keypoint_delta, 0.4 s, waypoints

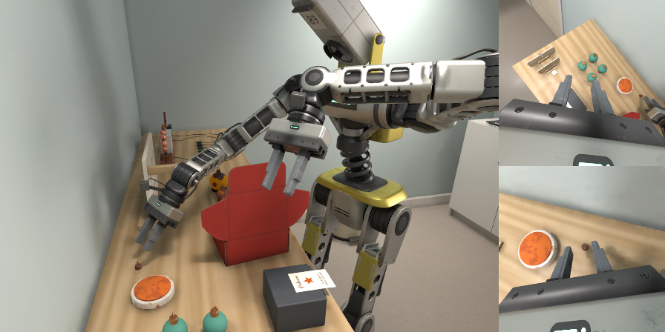R -288 514 763, -50 73 -46, -68 -1 74, 35. L 50 254 554, -39 77 -51, -79 0 61, 36. Base. Camera 585, 0 36 93, 100 1 0

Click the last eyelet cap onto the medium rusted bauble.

R500516500500498498501499498 L500500500500499501500500501 B500500500
